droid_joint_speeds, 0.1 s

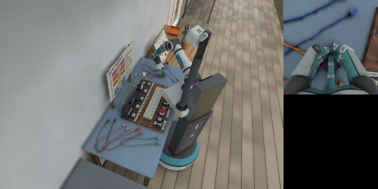R joints 3 60 82 -13 66 -89, 549 -81 820, -47 -19 -86, -11 98 -15, 8, tips 0 -12 145, 12 -4 145, 6 8 144, -7 11 146, -13 -6 145. Torso joints 725. Base. Camera -613 922 2196, 55 -35 -76, -50 -87 4

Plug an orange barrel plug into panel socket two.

[0.00, 0.00, 0.00, 0.00, 0.00, 0.00, 1.00, 0.000, 0.000, 0.000, 0.000, 0.000, 0.000, 0.000, 0.000, 0.000, 0.000, 0.000, 0.000, 0.000, 0.000, 0.000, 0.000, 0.000, 0.000, 0.00]
